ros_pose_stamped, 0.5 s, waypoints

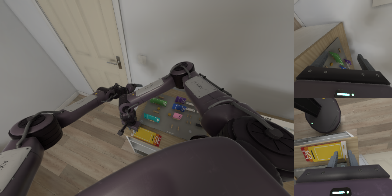R 393 -55 86, -1 1 -100, 77 63 0, 32. L 622 -195 184, 24 -80 -55, 6 -56 83, 96. Base. Head -26 52. Camera 126 -32 753, 56 -27 -79, -44 -90 0
right_pose: {position: {x: 0.3930, y: -0.0550, z: 0.0856}, orientation: {x: -0.428, y: -0.904, z: -0.002, w: 0.006}}
right_gripper: {position: 0.0318}
left_pose: {position: {x: 0.6221, y: -0.1948, z: 0.1838}, orientation: {x: 0.878, y: 0.080, z: 0.092, w: 0.463}}
left_gripper: {position: 0.0956}
base: {forward: 0.0000, left: 0.0000, turn_left: 0.000}
head: {pan: -0.450, tilt: 0.899}

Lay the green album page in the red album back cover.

right_pose: {position: {x: 0.4395, y: -0.1782, z: 0.1313}, orientation: {x: -0.665, y: -0.747, z: -0.001, w: 0.004}}
left_pose: {position: {x: 0.6221, y: -0.1963, z: 0.1835}, orientation: {x: 0.878, y: 0.080, z: 0.093, w: 0.462}}
